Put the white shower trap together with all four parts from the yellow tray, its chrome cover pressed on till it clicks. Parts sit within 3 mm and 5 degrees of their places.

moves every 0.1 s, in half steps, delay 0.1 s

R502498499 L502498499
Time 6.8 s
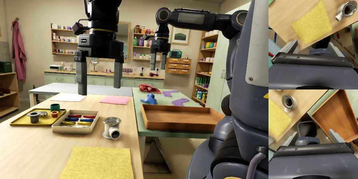C512 R529510423500600500555500584110e606457410 L480521341500600500555500584110e528456280

R502494499 L502494499
R502482499e500482500 L502482499e500482500
R502466499e500464500 L503464500e500464500
R503452500e500456500 L503452500e500456500
R503448500e500458500 L502448499e500458500
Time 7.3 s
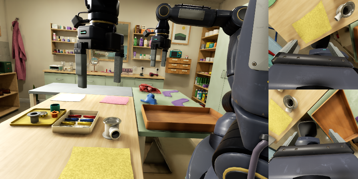C512 R529504423500600500555500584110e606453410 L480515342500600500555500584110e528452280

R502450499e498460501 L502450499e500460500
R502456499e498460501 L502456499e500458500
R502460499e500458500 L502460499e500458500
R503464497e500458500 L503464500e500458500
R503474497e500462500 L503474500e498462501
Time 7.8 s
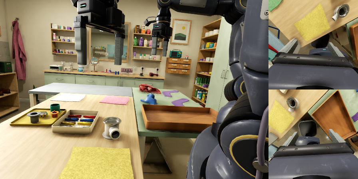C512 R529493424500600500555500584110e606441411 L480504341500600500555500584110e528441280

hold
hold
hold
hold
hold
B500500499
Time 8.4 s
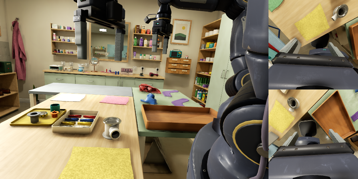C512 R529490423500600500555500584110e606437410 L480501342500600500555500584110e528436280

B501500493
B502500484
B504500475
B505501465
B506501455
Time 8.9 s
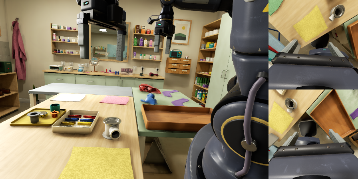C512 R534490427500600500560500580110e609437410 L480501349500600500560500580110e525436283

B507501447
L503498497 B508501440
B509500434
B510500429
R503498500 B511501426
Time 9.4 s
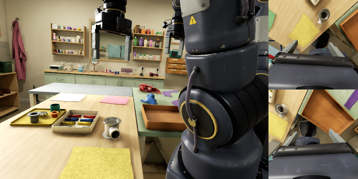C512 R553490440500600500576500565110e622437407 L482501375500600500576500565110e513436300

B511501421
B511501420
B511501420
B511501421
B511500422
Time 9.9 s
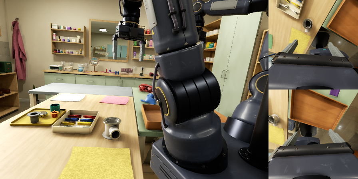C512 R582490450500600500592500540110e637437398 L495501408500600500592500540110e502436327

B511500427
B510501432
B509501437
B507500446
B506500452
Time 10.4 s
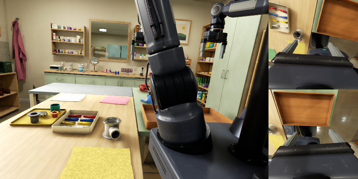C512 R608490451500600500599500515110e649437386 L514501433500600500599500515110e500436354

B505501462
B504501471
B503500480
B502500490
hold
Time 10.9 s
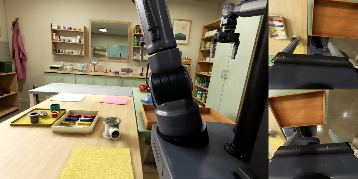C512 R620490449500600500600500503110e654437379 L525501442500600500600500503110e502436367

hold
hold
hold
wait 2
B502502500
B504504500
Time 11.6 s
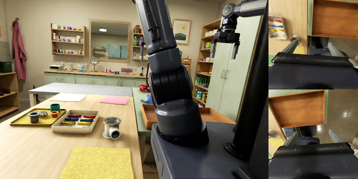C512 R620490449500600500600500503110e654437379 L525501443500600500600500503110e502436368

B505506500
B506507500
B506507500
B506507500
B505505500
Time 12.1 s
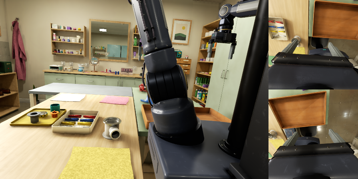C512 R617490452500600500600500503110e651437381 L522501445500600500600500503110e499436371

B504504500
hold
hold
hold
hold
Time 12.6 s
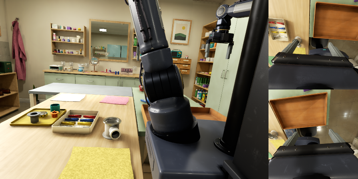C512 R615490453500600500600500503110e649437383 L520501447500600500600500503110e497436372

hold
hold
hold
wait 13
L479506499501490502460
L457516502504480502460
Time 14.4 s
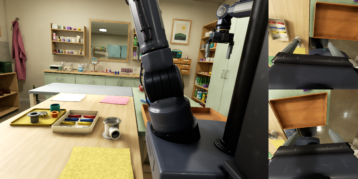C512 R615490453500600500600500503110e649437383 L520501447500600500600500503110e497436372

L431528505505476503460
L413534505505478503460
L404536507504478502460
L401538507504478502460
L401538507505478503460
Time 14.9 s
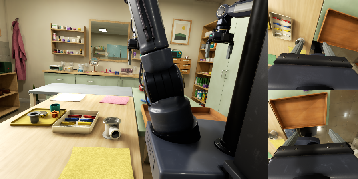C512 R615490453500600500600500503110e649437383 L501508449498600503597501523070e496436370

L399540506505476503460
L401538507505476503461
L400538508505478503500
L401538507505478503500
L401538507504478505500
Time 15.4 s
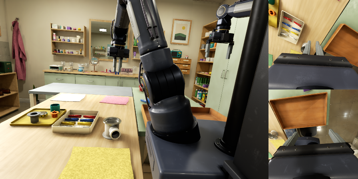C512 R615490453500600500600500503110e649437383 L473519451495600507590502544014e494438375

L399538506504476505500
L401538507505478503500
L403538508505478503500
L403538508505478503500
L401538507505478503500
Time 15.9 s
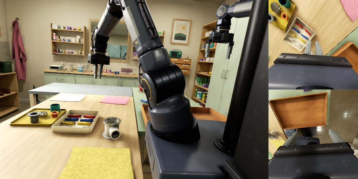C512 R615490453500600500600500503110e649437383 L446531454490599509578502562014e489442387

L403536505505478503500
L403536505505476503500
L401538507507478505500
L401538507505478506500
L404538507504480505500
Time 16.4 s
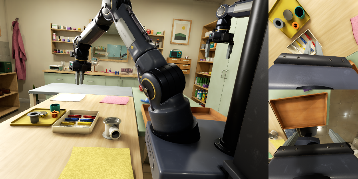C512 R615490453500600500600500503110e649437383 L418542456486598510563501577014e478454399

L404540507504486502500
L407544507
L414550506
L423558507
L439566504
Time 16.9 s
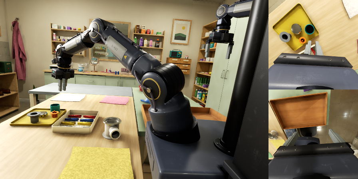C512 R615490453500600500600500503110e649437383 L392554458484598511555500584014e464476408

L456570503
L476558502
L490542501
L498520501
L502504499
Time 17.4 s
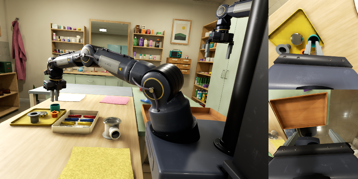C512 R615490453500600500600500503110e649437383 L381571459484598511555500584014e455500410

hold
hold
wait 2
L503496497
L505494496
hold
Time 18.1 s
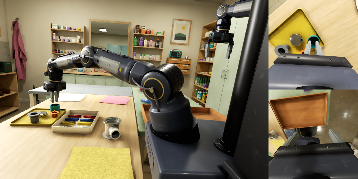C512 R615490453500600500600500503110e649437383 L381572459483598511555500584014e455500410

hold
hold
L504508502
L505518503
L504524502
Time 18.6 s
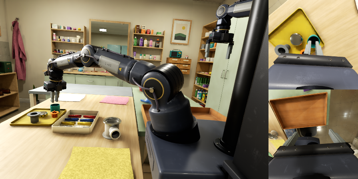C512 R615490453500600500600500503110e649437383 L381572459483598511555500584014e456500410

L502526499
L502526499
L502520499500500500511
L503512497
L502506496
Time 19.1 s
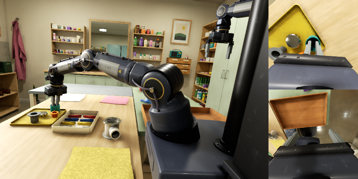C512 R615490453500600500600500503110e649437383 L381579460483598511555500584014e455504411

hold
hold
hold
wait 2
L502478499
L503454497
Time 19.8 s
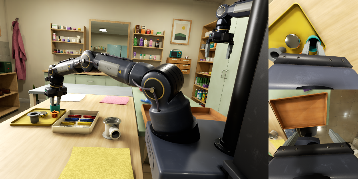C512 R615490453500600500600500503110e649437383 L381580459484598511555500584023e455505411

L504426499
L507408496
L523406486
L546416474
L566440463
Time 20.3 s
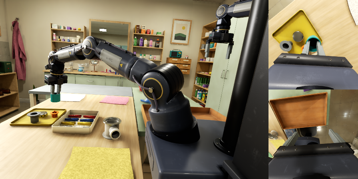C512 R615490453500600500600500503110e649437383 L384560458483598511555500584023e458491409

L581466456
L587486451
L591494447
L594498447
L596500446
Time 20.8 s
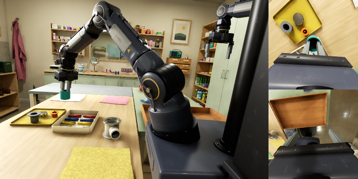C512 R615490453500600500600500503110e649437383 L406553446483598511555500584023e471461400

L594500447
L593498449
L594498447
L593498449
L594498447
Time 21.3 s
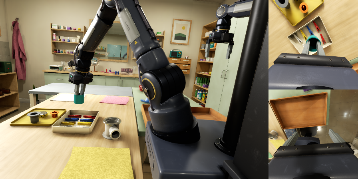C512 R615490453500600500600500503110e649437383 L432553432483598511555500584023e484445387

L591498447
L594500447
L591500450
L593498449
L590498449
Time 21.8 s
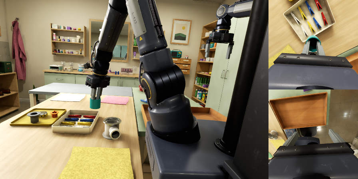C512 R615490453500600500600500503110e649437383 L457553418483598511555500584023e493437369

L588502450
L582506455
L564510465
L542514475
L521512488
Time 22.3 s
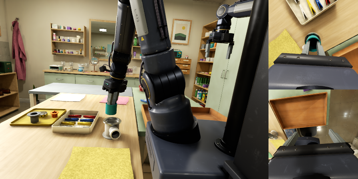C512 R615490453500600500600500503110e649437383 L477555407483598511555500584023e497436353

hold
hold
hold
hold
hold
L499500498
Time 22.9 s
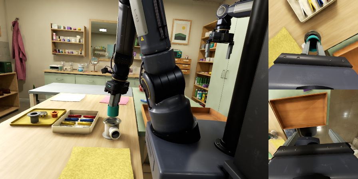C512 R615490453500600500600500503110e649437383 L479556406483598511555500584023e497436353

hold
L499500498
L500500497
hold
hold
L499516498
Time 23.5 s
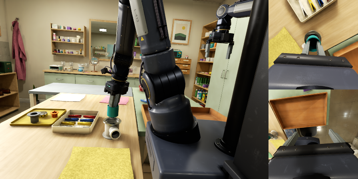C512 R615490453500600500600500503110e649437383 L479556406483598511555500584023e497436353

L497532497502500499500
L500536497
L502532499503500497500
L502530499
L502528499
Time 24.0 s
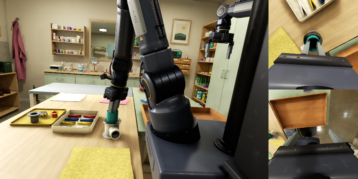C512 R615490453500600500600500503110e649437383 L478564406485598512555499584023e495437364

L500530497
L499534498
L499532498
L500528497
L502528496498500501500
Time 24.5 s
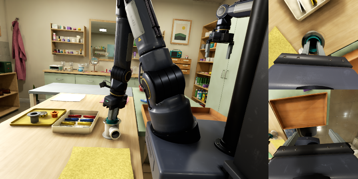C512 R615490453500600500600500503110e649437383 L478573406485598512555498584023e492439380

L502530496
L500526500503500500490
L500514500503500500490
L500504500500500500490
L502500499500500500484
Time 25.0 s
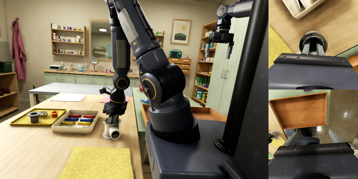C512 R615490453500600500600500503110e649437383 L478580406485598512555498584016e483445386

L502500499
hold
hold
hold
hold
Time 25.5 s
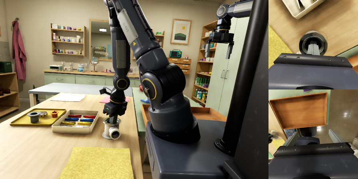C512 R615490453500600500600500503110e649437383 L478580406485598512555498584000e483445386

L500482497
L500464497
L500462500
L500468500
L500472500
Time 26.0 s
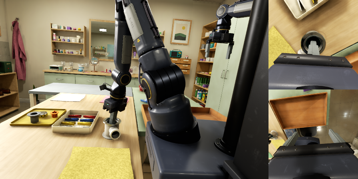C512 R615490453500600500600500503110e649437383 L478574406485598512555498584000e491440383

L496468498
L484460500
L469458503
L444466508497500497500
L422480513496498495500
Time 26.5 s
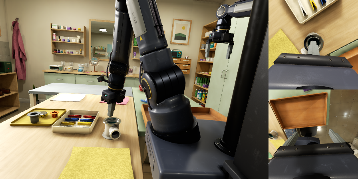C512 R615490453500600500600500503110e649437383 L474565407485598512555498584000e494437367

L403492515496498495500
L396498516496498495500
L393498516496498495500
L395498515497498497500
L392498514497498497500
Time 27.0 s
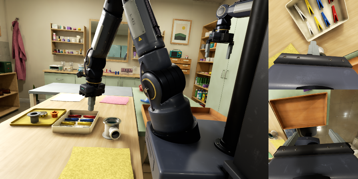C512 R615490453500600500600500503110e649437383 L449562411489599508553499585000e488440375

L393500516497498497500
L393500516497496497500
L392498517497496497500
L395498515497498497500
L393498516497498497500
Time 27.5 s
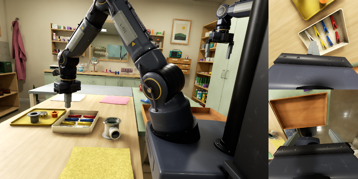C512 R615490453500600500600500503110e649437383 L419562416493600505550499586000e475451386

L392498517497498497500
L393498516497496497500
L401500515496496498500
L405502514496498498500
L422514513
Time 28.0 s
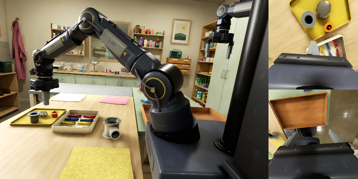C512 R615490453500600500600500503110e649437383 L390563421498600501548500588000e459472395

L432528509
L450536508
L473540505
L488528502
L497512500
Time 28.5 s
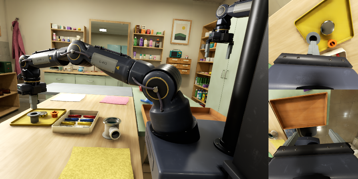C512 R615490453500600500600500503110e649437383 L374571423499600500548501588000e448499396

hold
L502496499
hold
L502504499
L502516499
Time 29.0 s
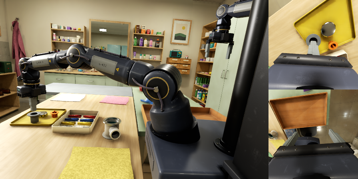C512 R615490453500600500600500503110e649437383 L374573424498600500548501588000e447501396

L503524497
L503524497
L502522499
L502520499
L503516497502500499510
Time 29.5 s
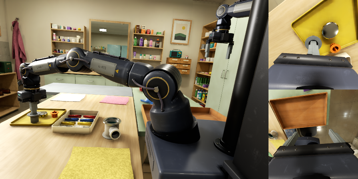C512 R615490453500600500600500503110e649437383 L374580424498600500548501588000e447504396

L502506499503500500508
L502500499501500502500
hold
hold
hold
hold
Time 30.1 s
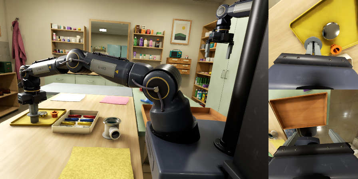C512 R615490453500600500600500503110e649437383 L374581424498600501548500588005e447505396

hold
hold
hold
L503496497
L506496498
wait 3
L502476499
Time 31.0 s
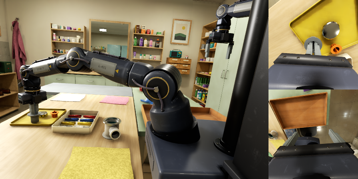C512 R615490453500600500600500503110e649437383 L374581424498600501548500588005e447504396

L502452499
L506424498
L513410497
L533420493
L555440488
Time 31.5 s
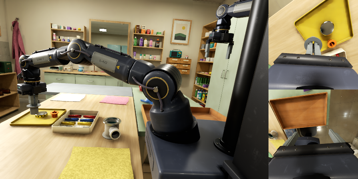C512 R615490453500600500600500503110e649437383 L375567424498600501548500588005e449494396

L575458487
L592476483
L605490480
L610496479
L610498479
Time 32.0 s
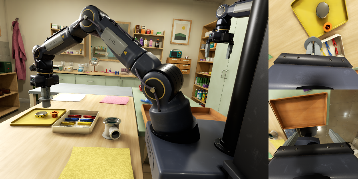C512 R615490453500600500600500503110e649437383 L396558420497600502548500588005e463465393

L608498480
L607498481
L608498480
L605498480
L607498481
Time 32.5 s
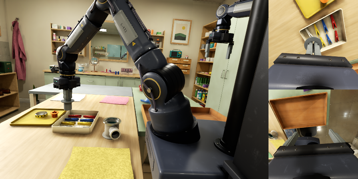C512 R615490453500600500600500503110e649437383 L425558415497600502548500588005e478448385

L607498481
L607498478
L607498478
L604498481
L604500484
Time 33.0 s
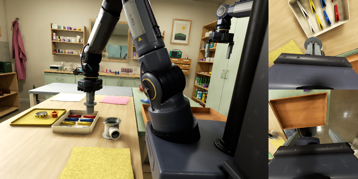C512 R615490453500600500600500503110e649437383 L454558410497600501548500588005e490439373

L600504482
L582508483
L559514487
L533514493
L513508497
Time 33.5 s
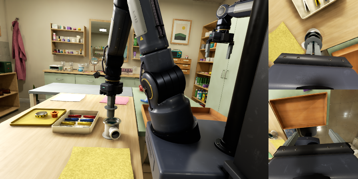C512 R615490453500600500600500503110e649437383 L477560406497600501548500588005e494437364

hold
hold
hold
L502498499
L500506497
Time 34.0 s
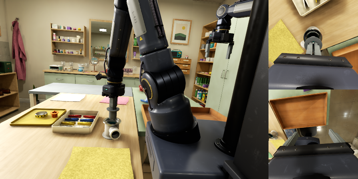C512 R615490453500600500600500503110e649437383 L479561406498600501548500588005e494437365

L499522496
L499538496
L500550497
L499548498
L499540498
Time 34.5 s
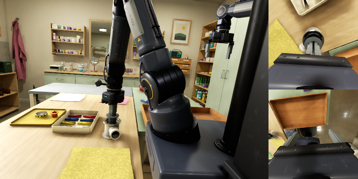C512 R615490453500600500600500503110e649437383 L479570406498600501548500588005e491439374

L500530497
L502522499
L502514499500500500495
L502508499
hold
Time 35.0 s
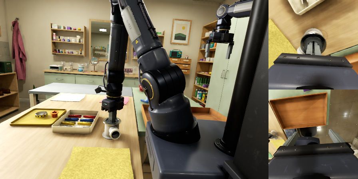C512 R615490453500600500600500503110e649437383 L479577406498600501548500588005e487443385

hold
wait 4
L499500498
hold
hold
hold
